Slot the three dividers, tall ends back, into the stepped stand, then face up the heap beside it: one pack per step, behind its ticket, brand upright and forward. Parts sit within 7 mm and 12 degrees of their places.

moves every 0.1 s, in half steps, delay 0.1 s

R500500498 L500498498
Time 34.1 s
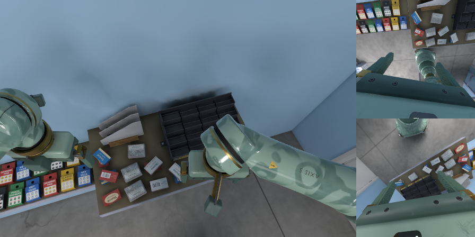C561 R519635283500600499400500501110e583587251 L433629291500600500600500499110e395598234

R500494498 L500492498e501490496
R500478498e497476492 L500478498e504464488
R501460496e496456487 L501462496e507442483
R501448496e494446485 L501448496502500500500e509432483
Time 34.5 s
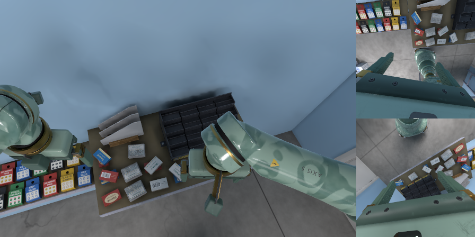C561 R519630283500600499400500501110e582582249 L432625291500600500600500499110e396591232

R501444496e492444485 L501444496e510432487
R500450500e494448487 L500450500e509440491
R500454502e494452489 L500454502e509444493
R500464502e495458493 L500462502e507450495
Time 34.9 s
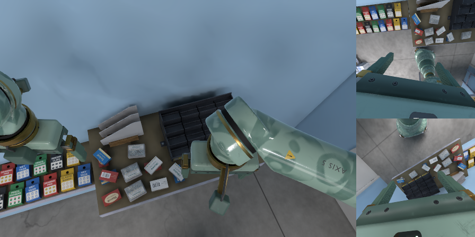C561 R519619283500600499400500501110e581571246 L432614291500600500600500499110e398578230

R500476500e498468498 L500474500500500500500e503460496
L500492500e502480500
L500500500
hold
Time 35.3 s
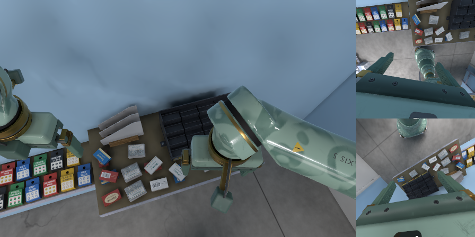C561 R519617283500600499400500501110e581567246 L432611291500600500600500499110e399573230

hold
hold
R500498498
B502499502
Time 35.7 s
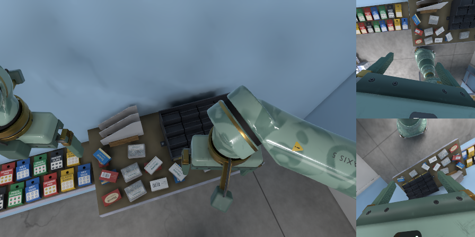C561 R519617283500600499400500501110e581567246 L432611291500600500600500499110e399573229

B504498504
B507496507
B509494509
B512493512
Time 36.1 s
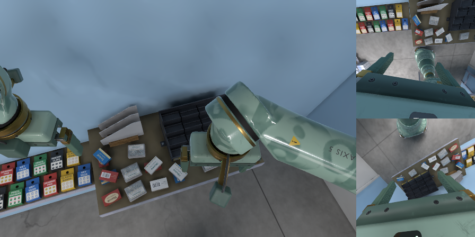C561 R518617286500600499400500499110e581567250 L432611292500600500600500501110e399573230

B514492514
B516491516
B518490519
B520489521
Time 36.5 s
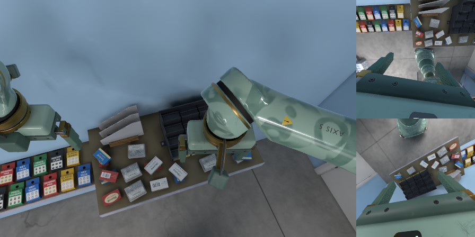C561 R517617293500600499400500494110e581567260 L430611295500600500600500506110e401573231

B522488522
B523487523
B525486525
B526485526
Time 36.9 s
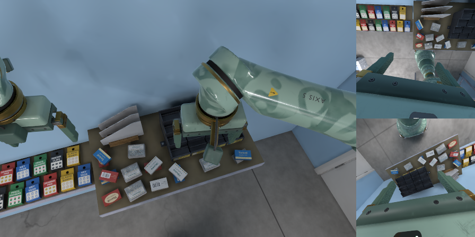C561 R514617303500600499401500488110e580567274 L427611299500600500599500513110e402573233

B527485528
B527485528
B528485528
B528484528
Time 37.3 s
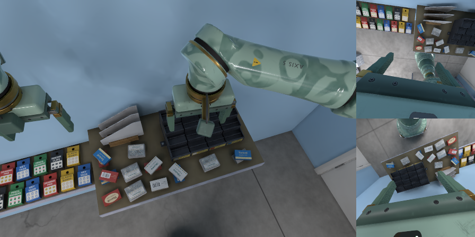C561 R510617314500600499402500479110e578567291 L424611303500600500598500521110e404573236

B529484529
B528484529
B528484528
B527485528
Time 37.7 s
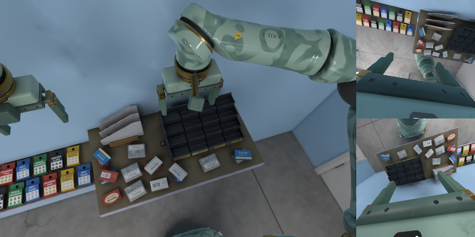C561 R504617326500600499404500471110e574567309 L420611307500600500596500529110e406573239

B527486527
B525486526
B524486524
B523487523
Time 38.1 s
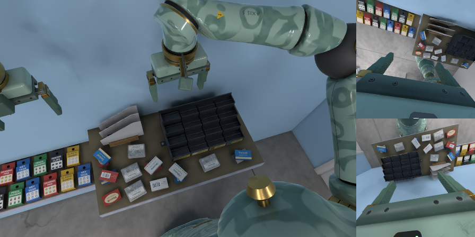C561 R498617336501600499407500464110e570567324 L415611311500600500593500537110e407573241

B521488521
B519489519
B517490517
B515492516
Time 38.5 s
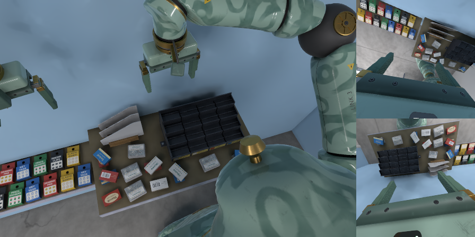C561 R494617343501600499409500458110e565567336 L412611313500600500591500542110e408573244

B513493514
B511494511
B508495508
B505497505
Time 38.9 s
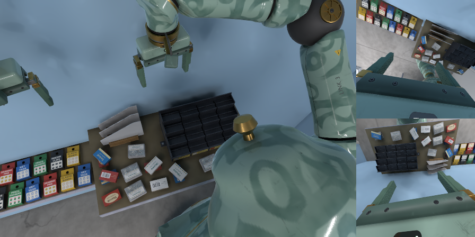C561 R490617347501600499411500455110e563567342 L410611315500600500589500545110e408573245

B503498503
hold
hold
hold
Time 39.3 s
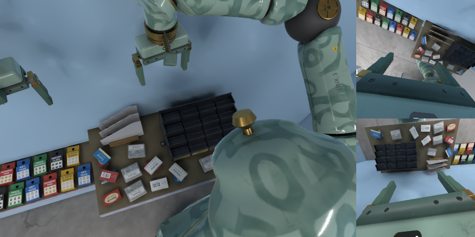C561 R490617348501600500411500455110e562567343 L410611315500600500589500545110e409573245

E495500
E480501
E464502
E461503
hold
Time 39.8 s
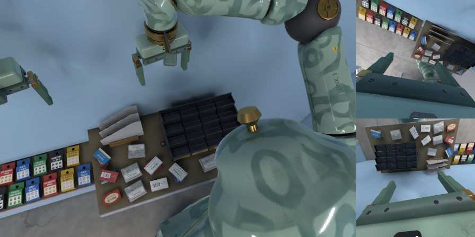C561 R490617348500600500411500455110e562567343 L410611315500600500589500545110e409573245

hold
hold
hold
hold
hold
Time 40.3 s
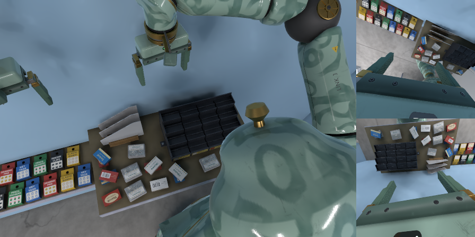C561 R490617348500600500411500455110e562567343 L410611315500600500589500545110e409573245

hold
R498506499500506500500 L506506496
R492518498500516500460 L517516493500502500500
R478548500500540500460 L542540483498504499500
R462578499500564500460 L567564473498506499500
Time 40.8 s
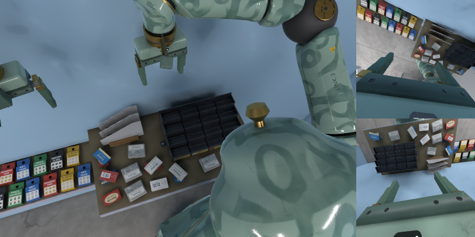C561 R488621348501600499405500468070e560570344 L414615313500600500590500544110e407574243

R449608499500586500460 L589590464498508499500
R442624500502602501468 L604604458496510498500
R439634501502610501500 L613610454496510498500
R439636501501610503500 L613610454497510496500
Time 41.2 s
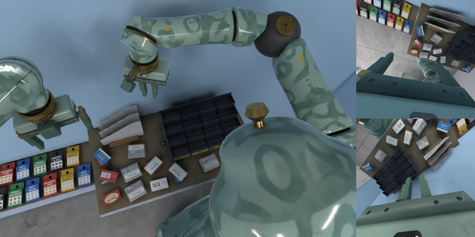C561 R476647348501600500407501537020e548585346 L435636305499600498592501538110e404581242

R439636501501610503500 L613610454497510496500
R442628500501604503500 L605602456496510496500
R453604499502584501500 L585582464497508496500
R467574499502560501500 L562558475499506497500
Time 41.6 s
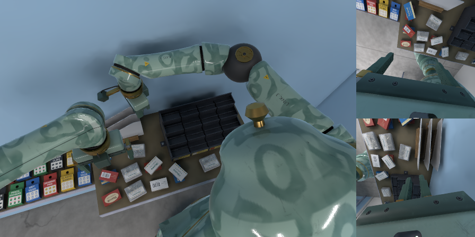C561 R465673348501600499455501589020e535603342 L456657297500600496595501532110e405587251

R482540500501534503500 L534530486
R494516499501514503500 L514512494
L505502498
hold
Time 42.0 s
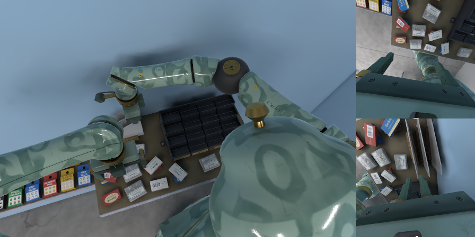C561 R462678348500600500470500595020e533608341 L460661295501600496595500531110e405588255

hold
R500504504
R499512506
R500526504
R501538503
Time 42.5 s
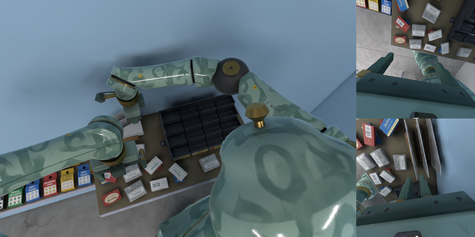C561 R462680349500600500469500595020e532610340 L460661295501600496595500531110e405588255

R500542500
R500540500
R500530500
R502518501
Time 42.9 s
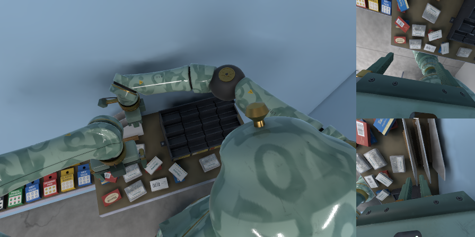C561 R462689349500600500469500595020e531615339 L460661295501600496595500531110e405588255

R501508498
R501502498498500499480
hold
R500498500500500500500
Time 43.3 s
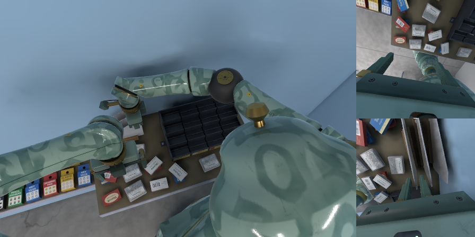C561 R462691349500600500469501595002e531616339 L460661295501600496595500531110e405588255

hold
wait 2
R501498498
R501492498
R501484498
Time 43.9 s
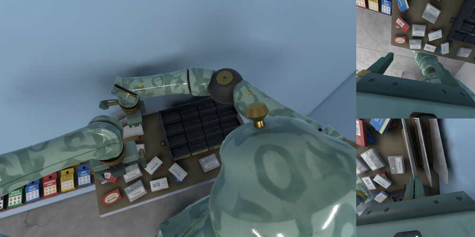C561 R462690349500600500469500595002e531615339 L460661295501600496595500531110e405588255

R500476500
R502466501
R502448501502498501500
R508432502502494501500
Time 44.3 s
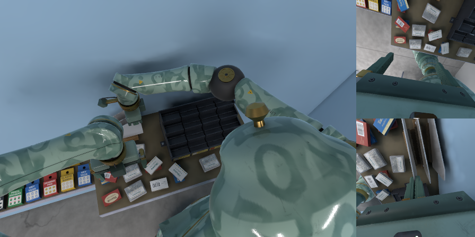C561 R462685349500600500469500595002e532610340 L460661295501600496595500531110e405588255

R524420505502476501500
R543412513503454499500
R569414523504426500500
R589424529504406497500
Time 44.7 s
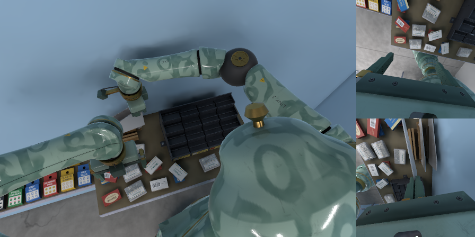C561 R468668351499600502447498585002e542597347 L460661295501600496595500531110e405588254

R600452532502394496500
R600482532503392495500
R600508532503392495500
R595524530501400494500
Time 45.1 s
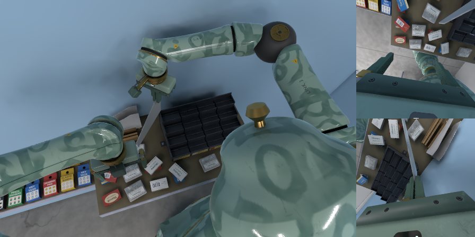C561 R489659358499600504403498525002e563589354 L461661295501600496595500531110e405588254

R577532525500418496500
R554530518499440497500
R530520508501468498500
R513510502501488498500
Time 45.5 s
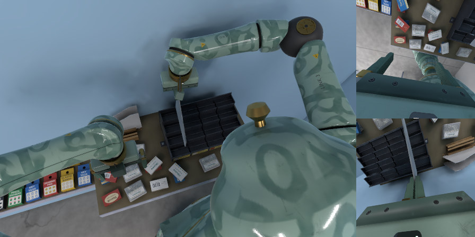C561 R503666362499600503404500472002e574590356 L461661295501600496595500531110e405588254

hold
hold
hold
R502502501e501510503
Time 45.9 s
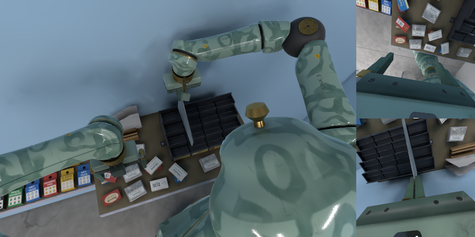C561 R504666363499600503405501469002e574590356 L460661295501600496595500531110e405588255

R503506499
R502510496
R502510496
R502510496498500499500
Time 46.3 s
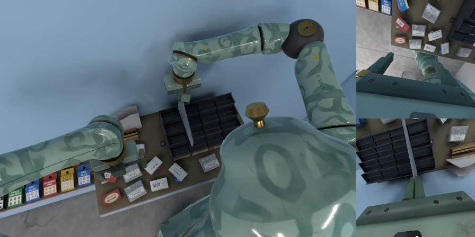C561 R504668362499600503405501469002e574593357 L460661295501600496595500531110e405588255

R501508498
hold
hold
R501498498
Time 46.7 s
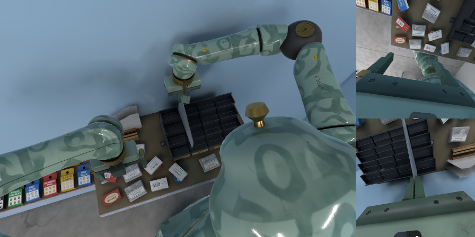C561 R504669362500600503405501469002e574593357 L460661295501600496595500531110e405588255

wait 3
R500504500
R500512500
R502524501
R501536503
